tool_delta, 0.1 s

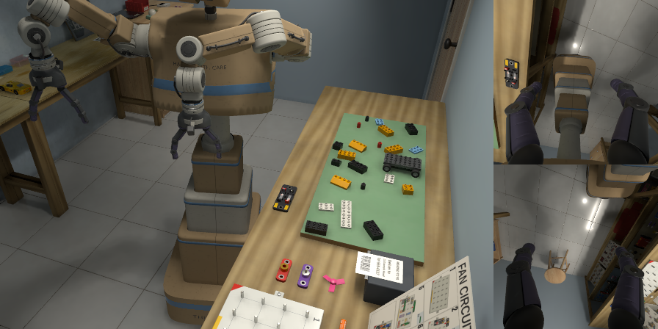R -519 545 1018, 0 100 0, 100 0 -10, 126, tips 0 -74 146, 0 74 147. L -145 668 1023, 0 100 0, -100 0 -3, 112, tips 0 65 146, 0 -64 147. Base. Camera 892, 0 57 82, 100 0 0

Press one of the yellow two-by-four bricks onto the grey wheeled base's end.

R499500500500500500500 L521462527499500473485t500493500i500511500
